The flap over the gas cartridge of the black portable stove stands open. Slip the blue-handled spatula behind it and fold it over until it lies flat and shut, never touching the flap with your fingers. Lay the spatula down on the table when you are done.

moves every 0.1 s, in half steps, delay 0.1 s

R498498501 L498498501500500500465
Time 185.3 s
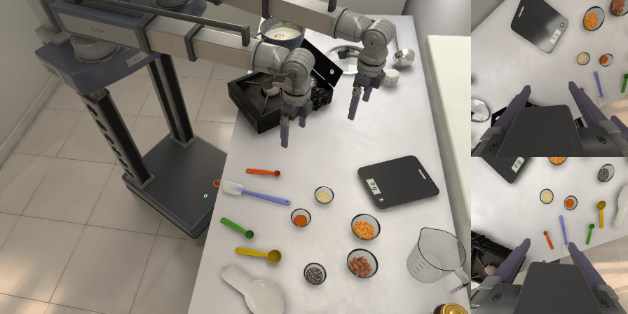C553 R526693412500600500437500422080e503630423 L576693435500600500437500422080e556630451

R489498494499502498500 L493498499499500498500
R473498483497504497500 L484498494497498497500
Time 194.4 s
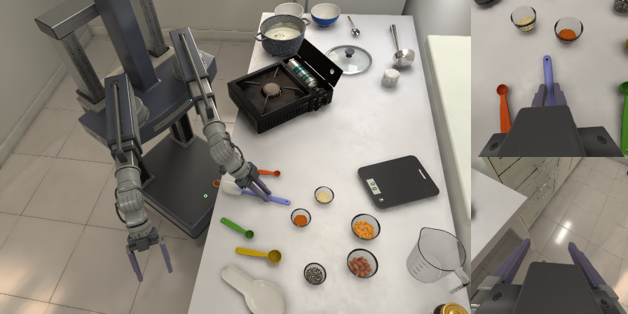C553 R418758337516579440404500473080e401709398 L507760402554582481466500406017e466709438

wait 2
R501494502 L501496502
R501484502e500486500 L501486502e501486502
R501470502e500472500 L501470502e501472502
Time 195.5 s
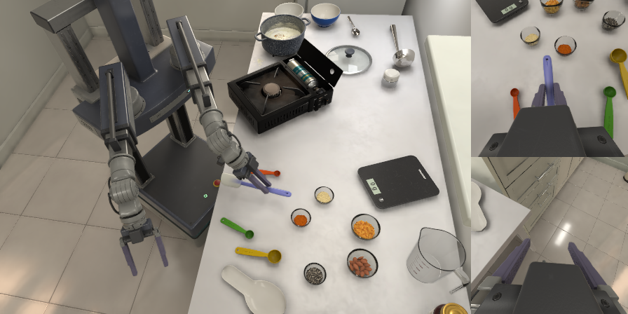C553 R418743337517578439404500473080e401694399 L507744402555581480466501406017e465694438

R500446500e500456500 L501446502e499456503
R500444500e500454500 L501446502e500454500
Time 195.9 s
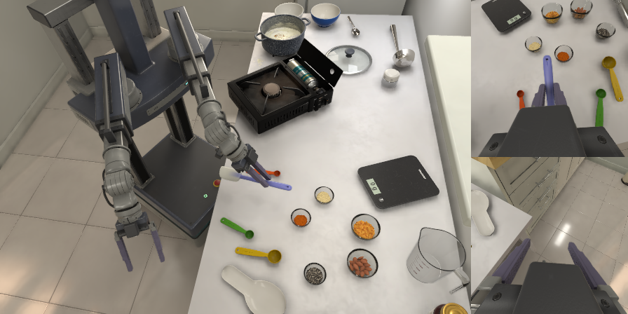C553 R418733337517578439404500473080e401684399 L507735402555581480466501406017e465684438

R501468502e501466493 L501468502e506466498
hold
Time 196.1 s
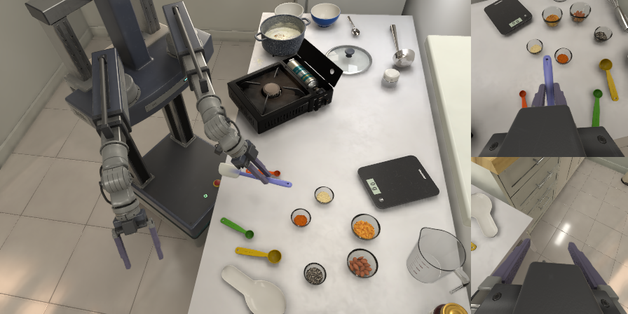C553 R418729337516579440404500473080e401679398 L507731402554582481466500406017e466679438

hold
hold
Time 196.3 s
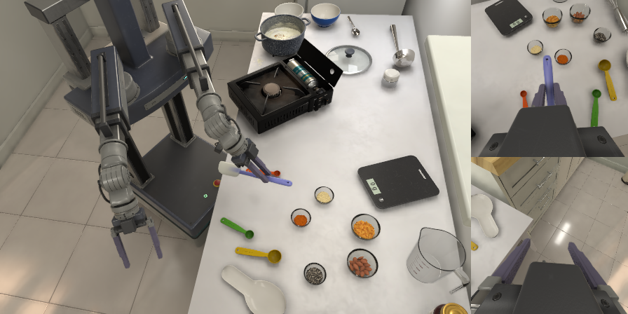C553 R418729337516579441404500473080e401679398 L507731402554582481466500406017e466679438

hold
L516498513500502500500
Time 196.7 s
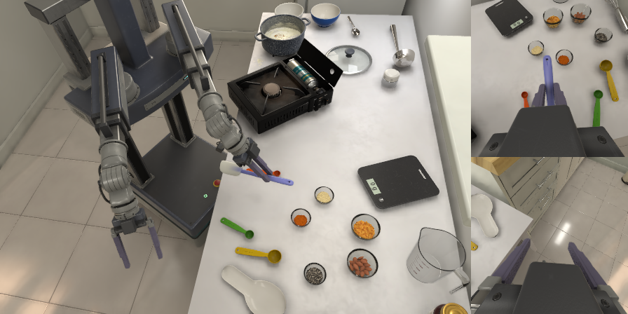C553 R418729337516579441404500473080e401679398 L510731405554582480464501407017e469679441

L580500555506516500500
L589498562506518498500
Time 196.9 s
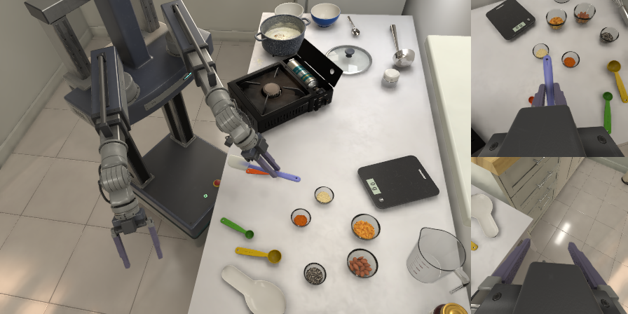C553 R418729337516579440404500473080e401679398 L521731412552582479457504410017e476679446

L593498565506518498500
L593498567507518497500
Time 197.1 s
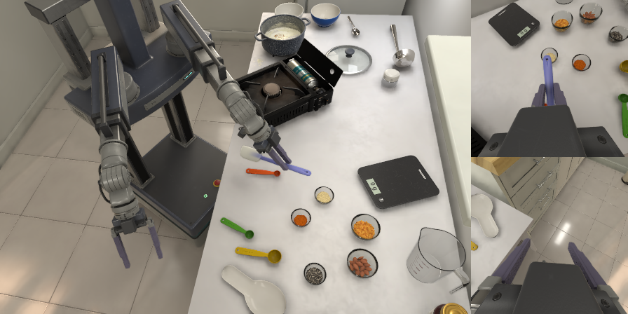C553 R418729337516579440404500473080e401679398 L528731417552582477453505412017e484679453

L595498566507518497500
L593498565507516497500
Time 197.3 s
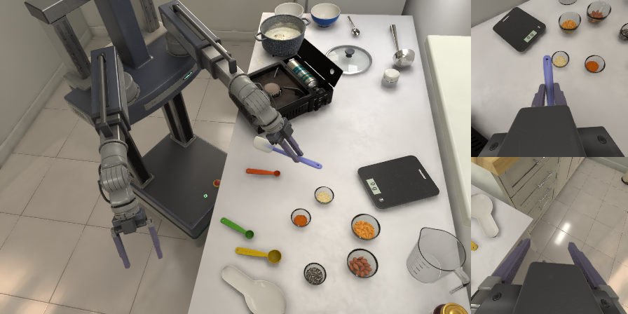C553 R418729337516579440404500473080e401679398 L538731424551583476447508416017e492679460

L595498564507516497500
L595498564507518497500
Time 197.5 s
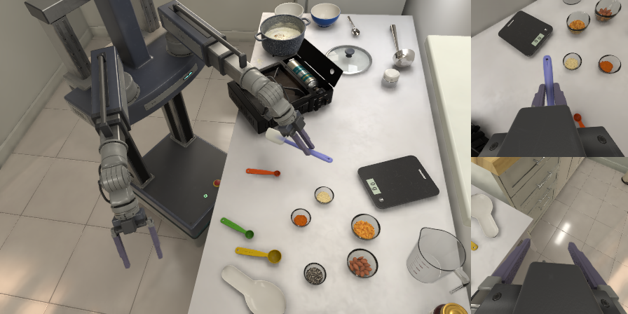C553 R418729337516579440404500473080e401679398 L551731432550583475441511420017e501679465

L595498566506518498500
L593498567506518498500
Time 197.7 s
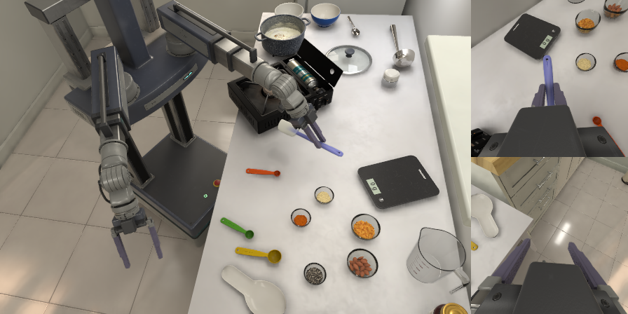C553 R418729337516579440404500473080e401679398 L561731439549583473436513425017e510679472

L593498567507518495500
L595498564507518495500
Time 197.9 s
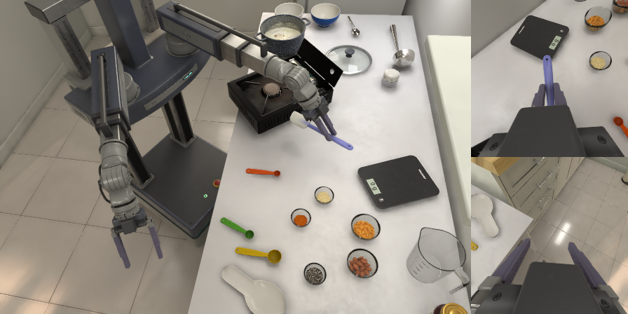C553 R418729337516579440404500473080e401679398 L568731444549583472432515428017e519679478

L595498564507518495500
L595498564507518495500
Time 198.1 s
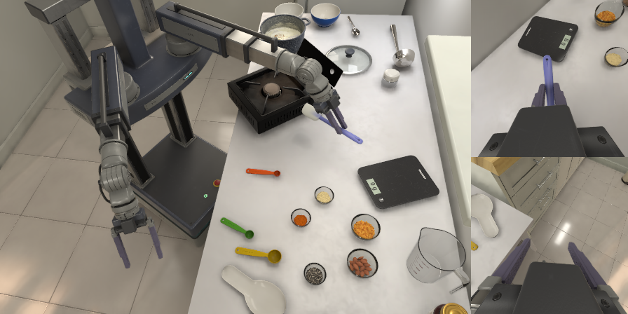C553 R418729337516579440404500473080e401679398 L578731451548583470428518433017e528679484

L593496565507518495500
L593496565507518495500
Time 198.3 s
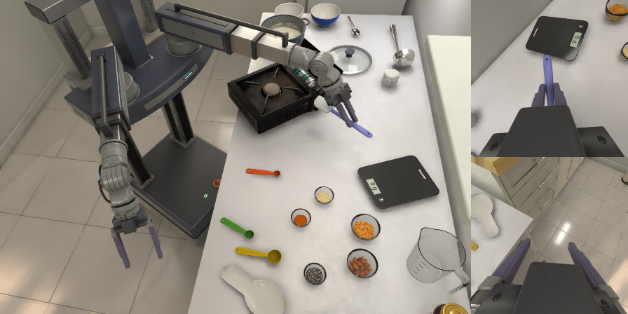C553 R418729337516579440404500473080e401679398 L588731458547582469424521439017e537679490

L593496565507518495500
L593496567504518494500
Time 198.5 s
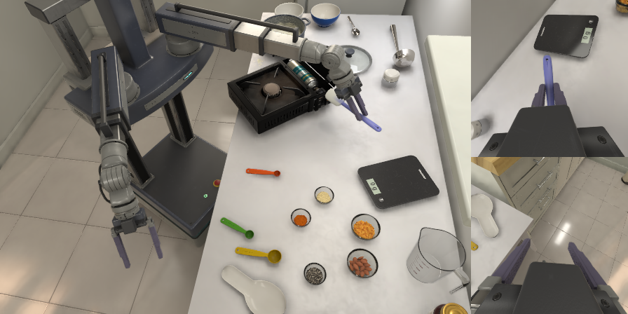C553 R418729337516579440404500473080e401679398 L601731466547582467419524446017e546679496

L587496567504518494500
L568496580505514496500
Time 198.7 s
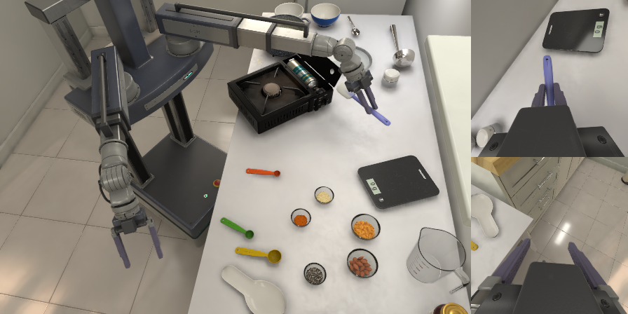C553 R418729337516579440404500473080e401679398 L608731472546582465417526450017e556679503

L537498588505510496500
L501496591503506497500
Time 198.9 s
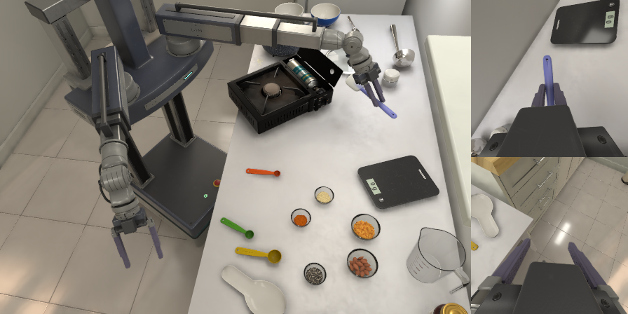C553 R418729337516579440404500473080e401679398 L613731483546581465415528455017e560679511

L474496587502504499500
L453498574
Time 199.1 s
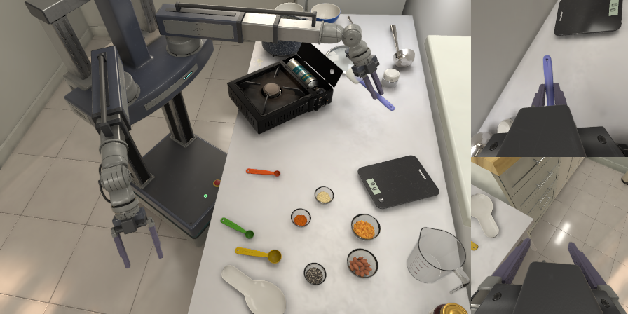C553 R418729337516579440404500473080e401679398 L610730490546581464415528455017e557679519

L447498555
L445498523
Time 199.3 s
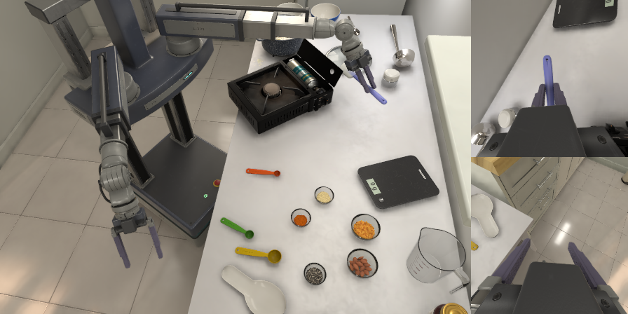C553 R418729337516579440404500473080e401679398 L605730496546581464415528456017e552679524

L446498495500500500500
L447498477497500503500
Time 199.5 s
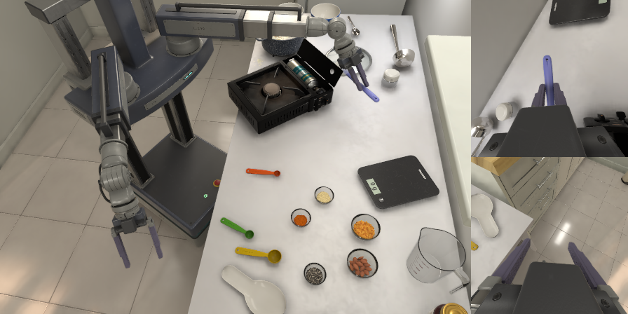C553 R418729337516579440404500473080e401679398 L599730496546581464415528456017e546679524

L446498471492500508500
L446498471489502509500
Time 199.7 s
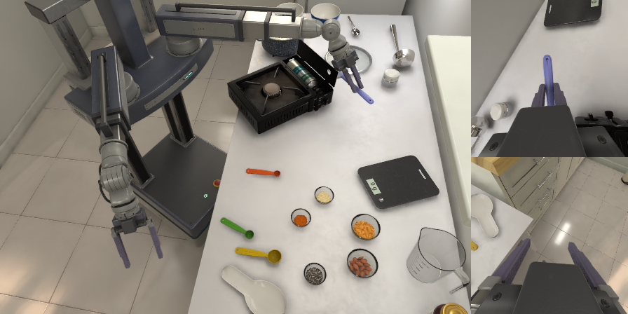C553 R418729337516579440404500473080e401679398 L592730493543581461414524455017e542679523

L447496472487502510500
L455494476487502510500
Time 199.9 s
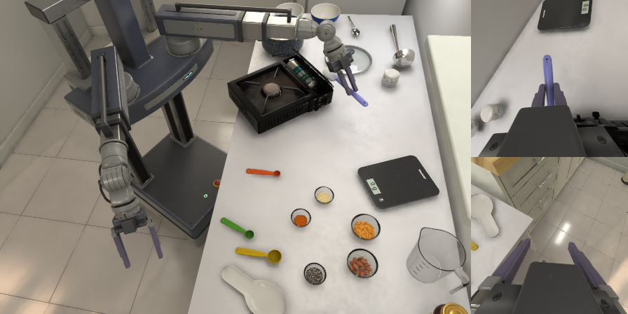C553 R418729337516579440404500473080e401679398 L588730491541581458413520455017e538679523

L465496480489502509500
L492498491492502508500
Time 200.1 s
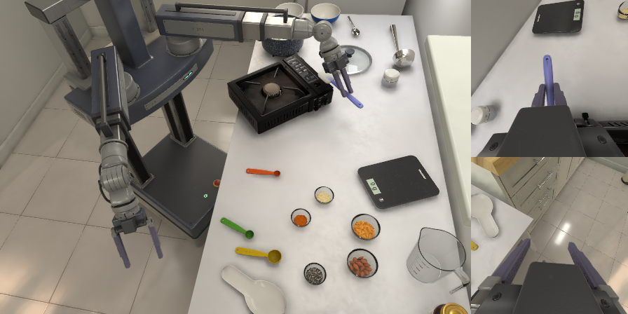C553 R418729337516579440404500473080e401679398 L584730488538580454412515454017e536679523

L520500502496500506500
L550502509498500510500
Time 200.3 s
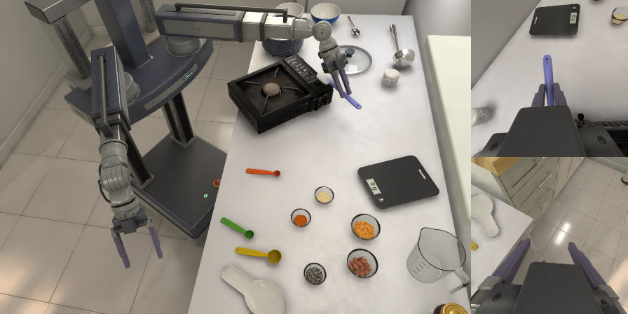C553 R418729337516579440404500473080e401679398 L587730488536581453412512454017e539679524

L569502514497500512500
L581502516495500513500
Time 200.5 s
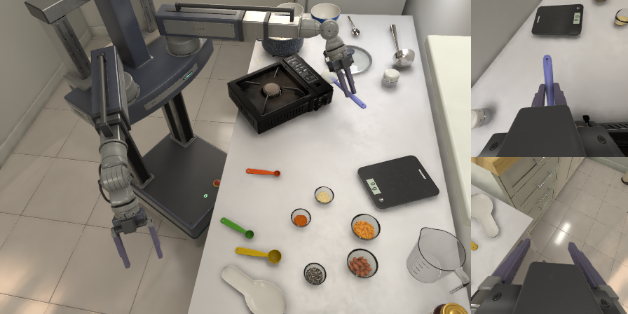C553 R418729337516579440404500473080e401679398 L592730490533581452412508454017e548679525

L576502516497500512500
L559500512498500510500
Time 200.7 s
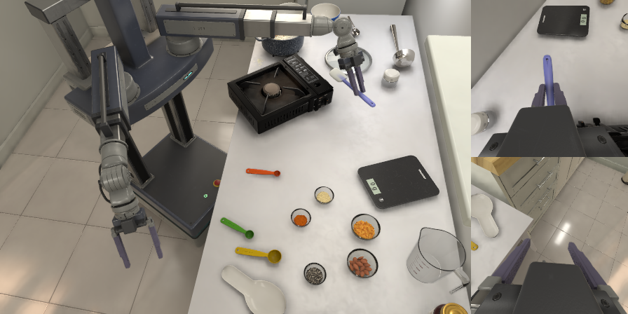C553 R418729337516579440404500473080e401679398 L602731491528582450411502454017e558679527

L540498507498500505500
L519498503499498503500
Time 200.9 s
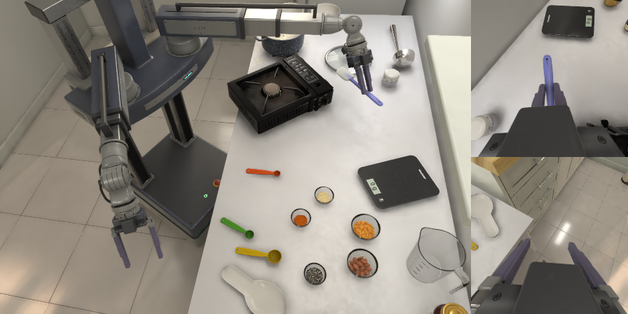C553 R418729337516579440404500473080e401679398 L606731492527582449411501454017e564679528

hold
hold
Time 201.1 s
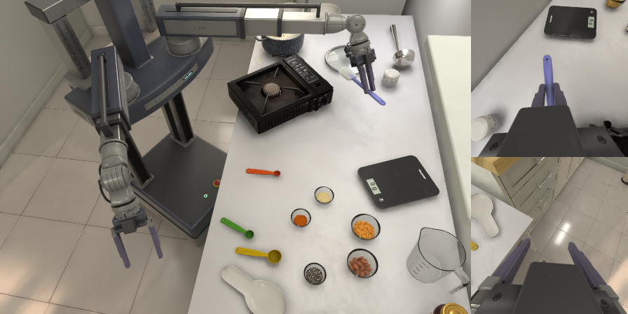C553 R418729337516579440404500473080e401679398 L606731492527582449411500453017e565679528

hold
L500498500
hold
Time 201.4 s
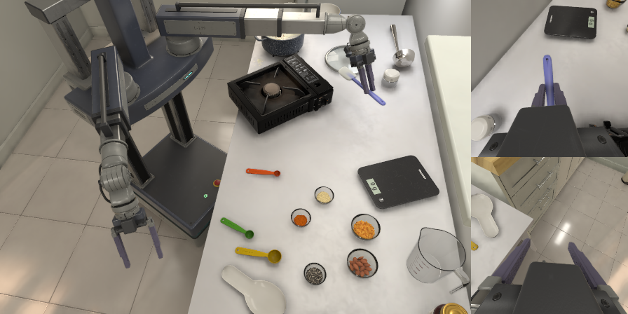C553 R418729337516579440404500473080e401679398 L606731492527582449411500453017e565679528

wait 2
R500502500 L497502499
R500512500e500514500 L497512499e500514500
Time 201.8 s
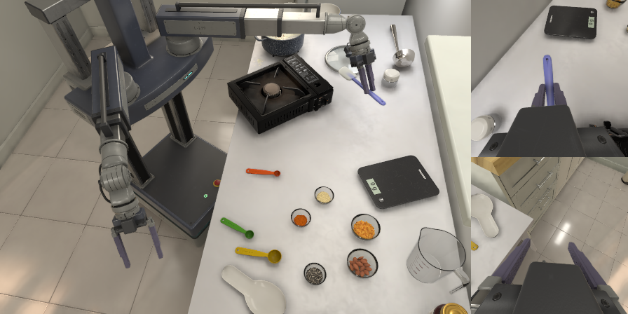C553 R418729337516579440404500473080e401680398 L606731492527582449411500453017e565680528

R500528500e500528500 L500526500e503528501
R500542500e500540496 L500542500e504540500
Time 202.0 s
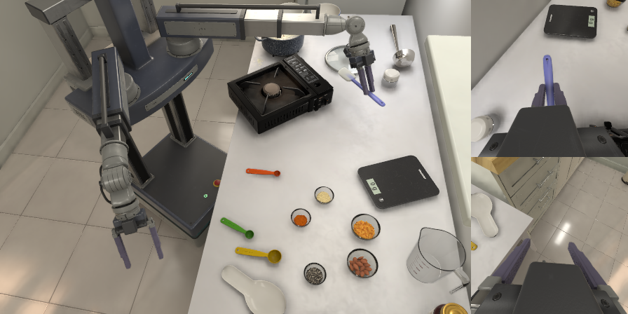C553 R418733337516579441404500473080e402682398 L606735492527582449411500453017e565682528

R500554500e501546493 L500554500e505546496
R500558500e501546493 L500556500e507546495
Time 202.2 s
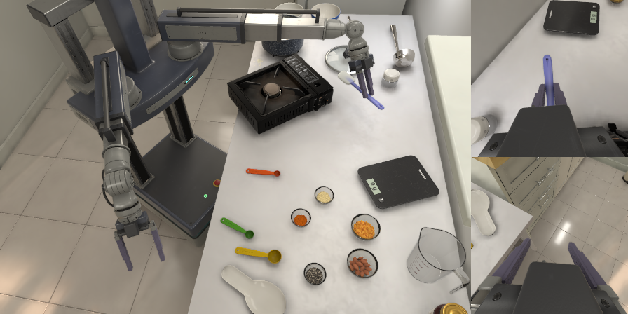C553 R418737337516579441404500473080e402687398 L606739492526582450411500453017e565687527

R500554500e502546495 L500554500e506546498
R498552501e499546498 L500552500e504546498
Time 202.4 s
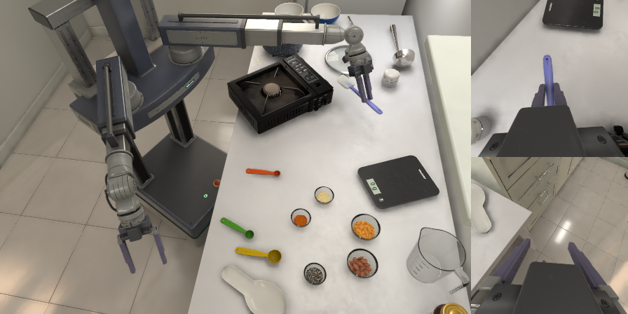C553 R418744337516580442404500473080e402692397 L606746492526583451411500453017e565692527

R498550501e499546498 L498550501e503546501
R500552500e501546497 L499552503e503546501
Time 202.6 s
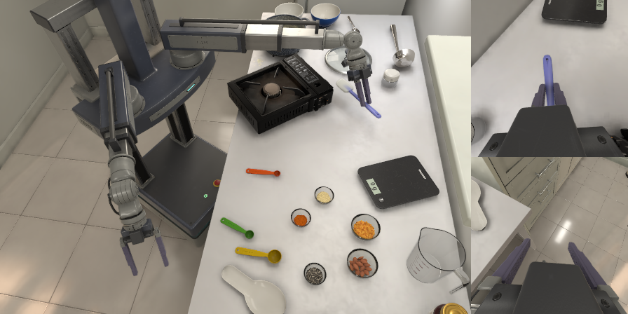C553 R418747337516580442404500473080e402697397 L606749492526583451411500453017e565697527

R500552500e501546497 L501552502e503546501
R500550500e500546500 L500550500e503546501
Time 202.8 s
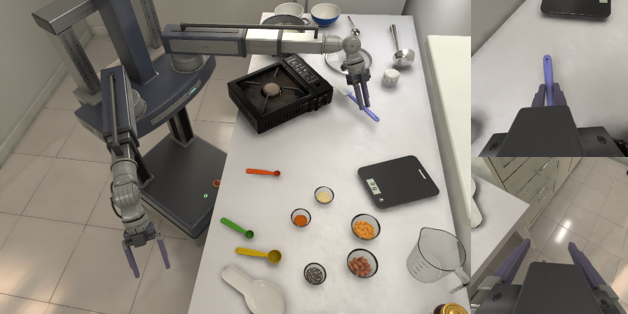C553 R418754337516580442404500473080e402702397 L606756492526583451411500453017e565702527

R498542501e498546505 L500542500e500546504
R500526500e498534505 L500526500e499534507
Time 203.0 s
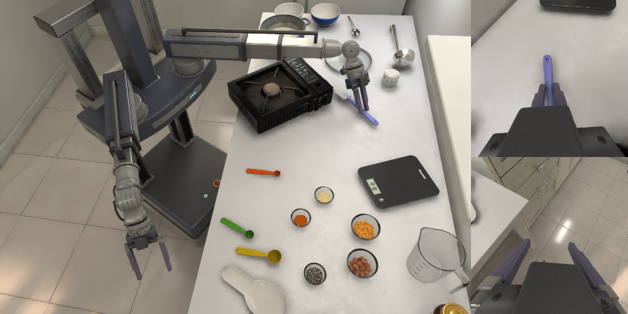C553 R418758337516579441404500473080e402707398 L606760492527582450411500453017e565707527

hold
R500498500
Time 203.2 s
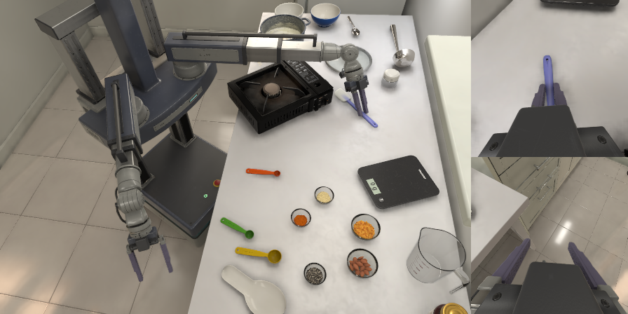C553 R418758337516579440404500473080e402709398 L606760492527582449411500453017e565709528

hold
hold
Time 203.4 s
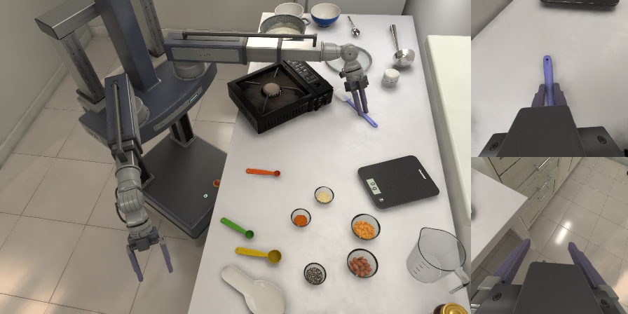C553 R418758337516579440404500473080e402709398 L606760492527582449412500453017e565709528

L498498501500500500523
hold
hold
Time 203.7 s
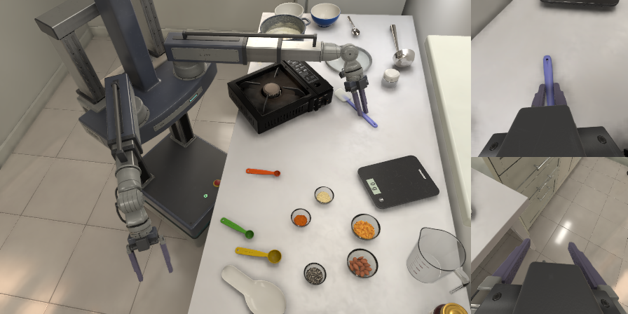C553 R418758337516579440404500473080e402709398 L606760492527582449411500453017e564709528

hold
hold
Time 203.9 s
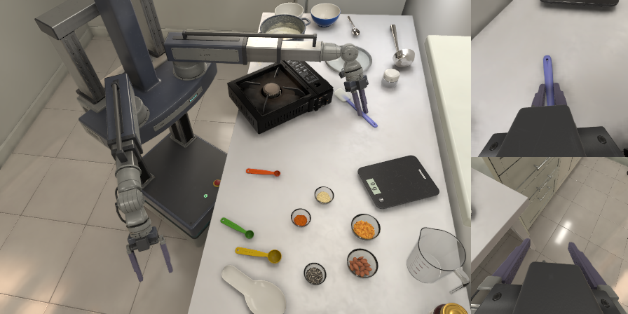C553 R418758337516579440404500473080e401709398 L606760492527582449412500453030e564709528

hold
hold
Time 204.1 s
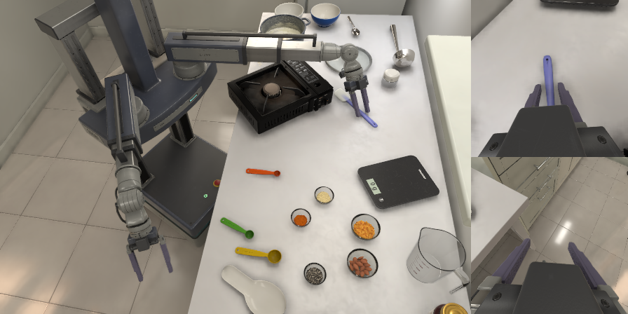C553 R418758337516579440404500473080e401709398 L606760492527582449412500453040e565709528

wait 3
R500496500 L500496500
R500486500e500488500 L500486500e503488501
